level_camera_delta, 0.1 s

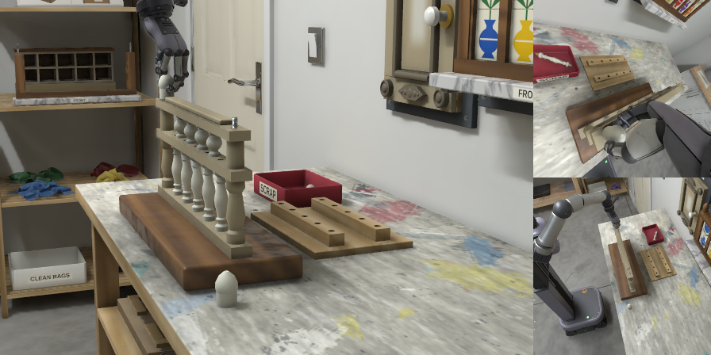R -174 124 1464, -20 95 25, 62 32 -72, 22, tips 13 20 104, 20 54 105, 6 55 106, -9 36 47. Base. Camera 364, 0 20 98, 100 0 0

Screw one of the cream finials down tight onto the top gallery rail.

R497500499499576500485t501516496i499493498m499488495r500500500 B500500500
